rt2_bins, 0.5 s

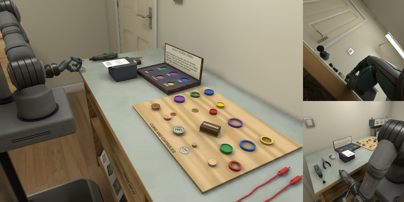R 287 307 22, 87 0 -50, 50 0 87, 0, tips 15 32 90, 16 44 91, 5 37 54. Base. Camera 135 -854 456, 37 78 -50, 90 -43 0

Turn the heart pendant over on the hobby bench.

0 135 128 134 128 185 128 255 128 129 128 128 128 128 128 128 128 128 128 128
